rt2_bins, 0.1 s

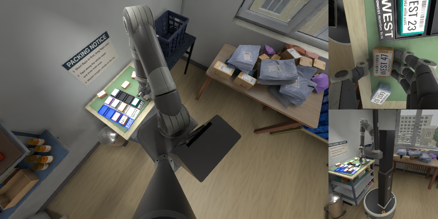R 471 -90 51, 0 0 -100, 98 22 0, 48, tips 0 -38 176, 30 33 178, 0 34 178, -30 33 178. Base. Camera -18 120 984, 27 -24 -93, -66 -75 0

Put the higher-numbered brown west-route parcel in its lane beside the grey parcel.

0 128 128 129 128 128 127 201 128 130 127 128 128 128 128 127 128 128 128 128 128 128 128
